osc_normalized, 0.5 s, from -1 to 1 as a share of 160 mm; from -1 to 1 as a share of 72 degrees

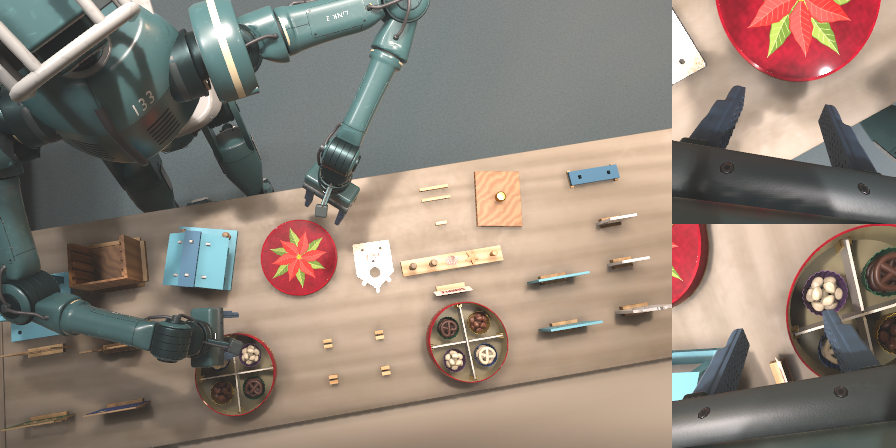R 504 28 94, 7 31 -95, 96 -26 -2, 70. L 303 300 79, 22 -26 -94, -77 -64 0, 70. Base. Camera 556 249 1182, -19 6 -98, 32 95 0

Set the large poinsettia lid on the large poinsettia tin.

[-0.233, 0.400, -0.051, 0.022, -0.004, 0.486, -0.27, 0.000, 0.000, 0.000, 0.000, 0.000, 0.000, -0.27, 0.000, 0.000, 0.000]
